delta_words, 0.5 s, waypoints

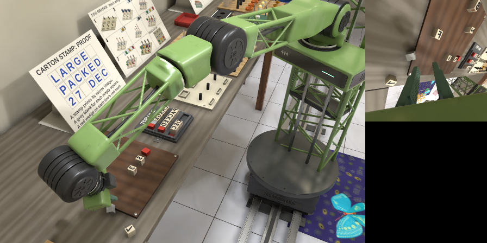R -187 721 566, 18 86 48, -22 -44 87, 30. Base. Camera 1611, 0 64 77, 100 0 0

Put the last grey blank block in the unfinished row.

R left 9 down 20 near 25 tipnear 2 cw 4 tipleft 4 B500500500
